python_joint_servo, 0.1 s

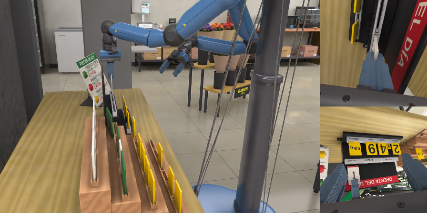R joints 1 -35 135 35 -65 -47, 345 -105 1057, 55 51 -66, -66 75 2, 94. L joints -23 43 57 0 -100 -55, 625 -18 1055, 0 1 -100, 98 20 0, 3. Torso joints 840. Base. Camera 401 1322 1383, -1 -94 -34, -100 1 2
right.servo_j([0.023, -0.613, 2.356, 0.619, -1.134, -0.827])
right.gripper.move(0.094)
left.servo_j([-0.406, 0.748, 0.987, -0.005, -1.739, -0.959])
left.gripper.move(0.003)
torso.move(0.840)
base.move(0.000, 0.000, 0.000)

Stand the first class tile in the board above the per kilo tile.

right.servo_j([0.025, -0.613, 2.356, 0.620, -1.135, -0.828])
left.servo_j([-0.409, 0.756, 0.968, -0.004, -1.725, -0.957])
left.gripper.move(0.000)
